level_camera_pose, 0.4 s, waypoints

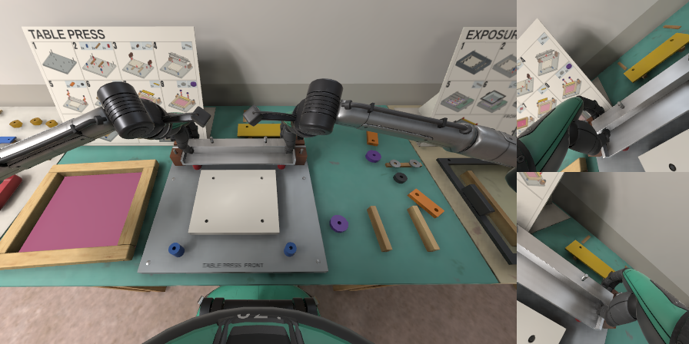R 77 373 339, 1 100 -2, -1 2 100, 23, tips 15 41 122, 23 79 125, 6 79 125, -10 42 56, -22 42 51. L -179 375 337, 1 100 -1, 1 -1 -100, 23, tips 17 -42 121, 23 -79 126, 6 -79 125, -10 -43 56, -22 -42 51. Base. Head 0 46. Camera 440, 0 82 57, 100 0 0
R519593335501600498499502600023t500500500i500500500m500500500r500500500l500500500 L455594334501600499501499400023t500500500i500500500m500500500r500500500l500500500 B500500500 E500500

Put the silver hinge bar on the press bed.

R519594334500600499499501600010t500499500l501499501 L455594334501600499501499400010t500501500r500501500
